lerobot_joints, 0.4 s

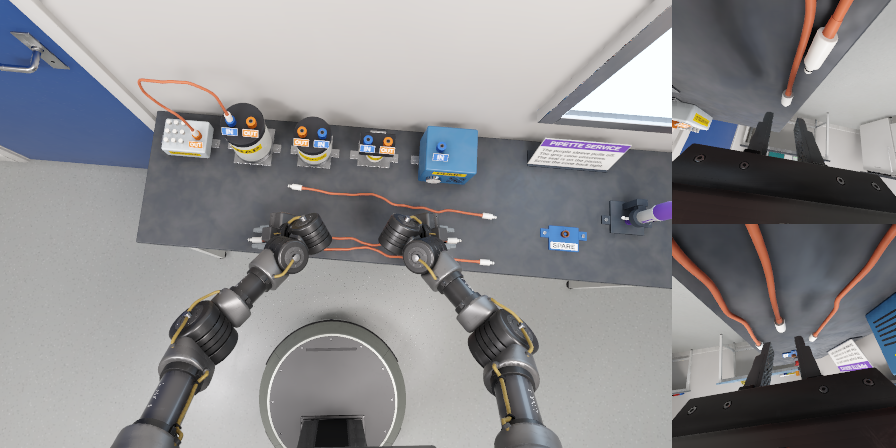R joints 31 16 -55 66 -9 -104 -44, 513 -317 51, 3 -73 -69, 100 5 0, 30. L joints 36 0 -62 53 -3 -105 -45, 523 176 54, 6 70 -71, -100 9 0, 30. Torso joints 888. Base. Camera 364 -23 1186, 17 0 -99, -2 -100 0
{"right_j1.pos": 30.7, "right_j2.pos": 16.3, "right_j3.pos": -55.2, "right_j4.pos": 66.0, "right_j5.pos": -9.1, "right_j6.pos": -104.2, "right_j7.pos": -44.3, "right_grip.pos": 27, "left_j1.pos": 35.6, "left_j2.pos": 0.0, "left_j3.pos": -61.9, "left_j4.pos": 52.7, "left_j5.pos": -2.9, "left_j6.pos": -105.0, "left_j7.pos": -44.8, "left_grip.pos": 27, "t1.pos": 887.7, "forward.pos": 0.0, "left.pos": 0.0, "turn_left.pos": 0.0}

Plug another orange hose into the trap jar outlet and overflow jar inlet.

{"right_j1.pos": 30.9, "right_j2.pos": 15.6, "right_j3.pos": -56.5, "right_j4.pos": 61.7, "right_j5.pos": -8.8, "right_j6.pos": -100.7, "right_j7.pos": -43.4, "right_grip.pos": 27, "left_j1.pos": 36.0, "left_j2.pos": -2.0, "left_j3.pos": -62.8, "left_j4.pos": 46.1, "left_j5.pos": -2.7, "left_j6.pos": -100.2, "left_j7.pos": -44.1, "left_grip.pos": 27, "t1.pos": 887.7, "forward.pos": 0.0, "left.pos": 0.0, "turn_left.pos": 0.0}
